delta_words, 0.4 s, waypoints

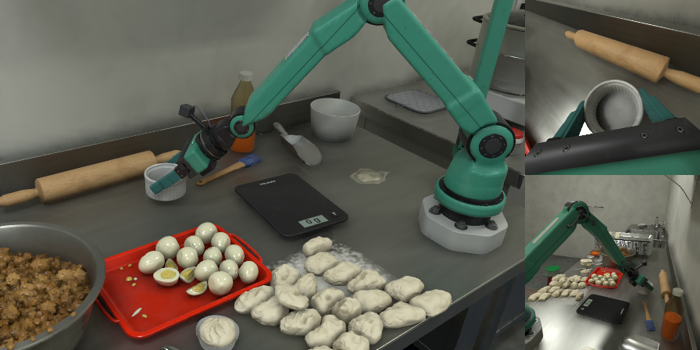R -175 564 1007, -75 65 7, 9 0 100, 88. Camera 619, 3 48 88, 100 -7 0

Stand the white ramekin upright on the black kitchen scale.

R right 8 up 31 away 1 close 5
